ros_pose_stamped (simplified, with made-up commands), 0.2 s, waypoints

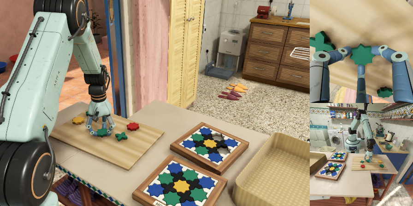R 483 188 28, 0 0 -100, 10 99 0, 45, tips 0 -31 146, 27 15 147, -26 15 147. Base. Camera -229 -378 641, 80 37 -48, 42 -91 0
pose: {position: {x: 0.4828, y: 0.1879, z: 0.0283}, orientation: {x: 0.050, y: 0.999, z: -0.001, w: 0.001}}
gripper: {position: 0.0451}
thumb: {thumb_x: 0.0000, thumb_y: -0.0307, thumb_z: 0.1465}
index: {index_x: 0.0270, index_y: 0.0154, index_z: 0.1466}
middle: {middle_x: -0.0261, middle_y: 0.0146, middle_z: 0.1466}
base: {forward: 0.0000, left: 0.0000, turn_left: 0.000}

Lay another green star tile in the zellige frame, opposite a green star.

pose: {position: {x: 0.4828, y: 0.1879, z: 0.0333}, orientation: {x: 0.050, y: 0.999, z: -0.001, w: 0.001}}
gripper: {position: 0.0301}
thumb: {thumb_x: 0.0000, thumb_y: -0.0278, thumb_z: 0.1452}
index: {index_x: 0.0210, index_y: 0.0126, index_z: 0.1446}
middle: {middle_x: -0.0213, middle_y: 0.0124, middle_z: 0.1447}
base: {forward: -0.0001, left: -0.0001, turn_left: 0.000}
